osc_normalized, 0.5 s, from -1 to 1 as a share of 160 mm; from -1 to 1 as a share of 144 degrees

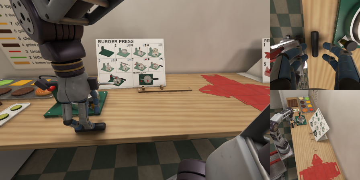R 584 223 63, 0 0 -100, 96 -27 0, 42, tips 18 -29 146, 18 29 147, -18 29 146, -18 -29 146. Base. Head -21 31. Camera 332 158 291, 80 -31 -51, -36 -93 0

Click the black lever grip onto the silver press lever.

[0.000, 0.004, -0.255, 0.000, 0.000, 0.001, 0.33, 0.000, 0.000, 0.000, 0.000, 0.000, 0.000, 0.000, 0.000, 0.000, 0.000, 0.000, 0.000, 0.000, 0.000, 0.000, 0.000, 0.000]
